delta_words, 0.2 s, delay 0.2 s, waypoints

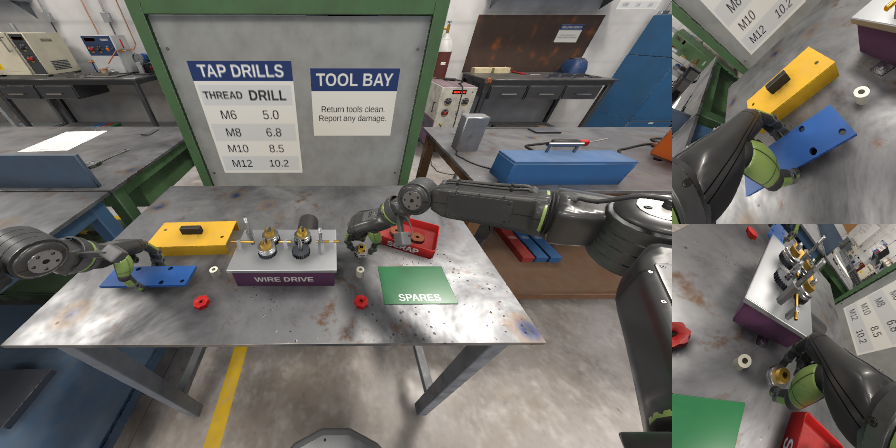R 69 447 427, 3 99 12, -96 0 27, 20, tips 15 22 124, 17 70 125, 7 44 67, -10 40 60, -21 40 54. L -454 449 341, 1 100 1, 2 1 -100, 52, tips 15 -13 124, 24 -80 126, 6 -80 126, -10 -43 56, -22 -41 51. Base. Head 0 40. Camera 1319, 0 64 76, 100 0 0

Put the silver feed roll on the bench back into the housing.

R left 18 up 70 near 7 tipaway 1 close 14t502525493i502475492m500500497r500501498l500501498 L up 1 close 14t503470494i498515498m500516496r500500500l500500500 B500500500 E502499
